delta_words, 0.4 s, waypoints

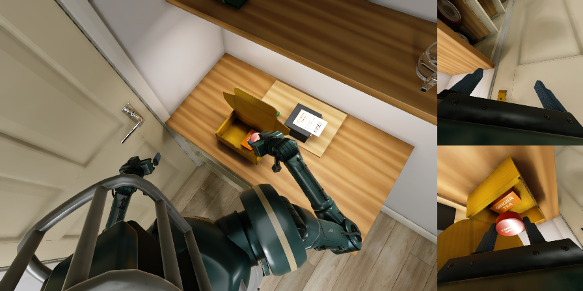R 41 834 334, -35 79 50, -87 -9 -48, 55. L -420 828 269, -14 76 64, -98 0 -22, 110. Base. Camera 953, -13 93 35, 99 13 0

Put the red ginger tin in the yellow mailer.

R left 76 down 3 away 74 tipnear 11 cw 4 tipright 11 close 5 L right 0 B500500500
